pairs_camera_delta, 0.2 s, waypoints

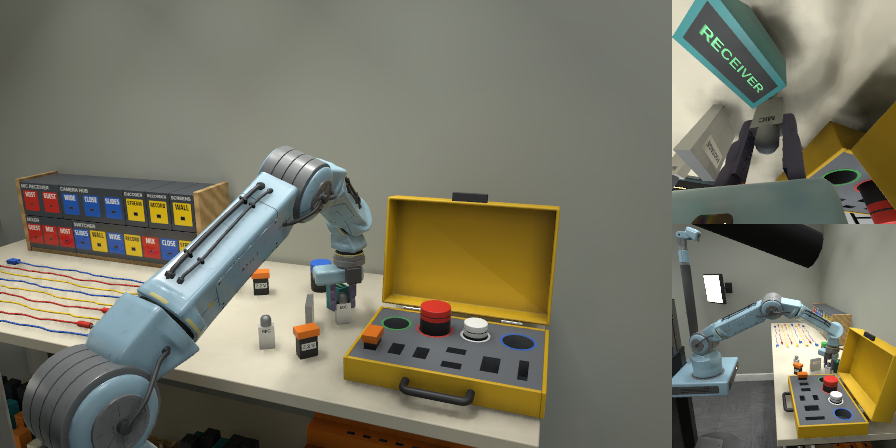R 30 172 1210, 2 96 27, 97 -8 23, 31. Base. Camera 544, -2 -96 -27

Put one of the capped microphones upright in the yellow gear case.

position x=+0 y=-6 z=-2 grip=-31 | base forward=+0 left=+0 turn_left=+0.0
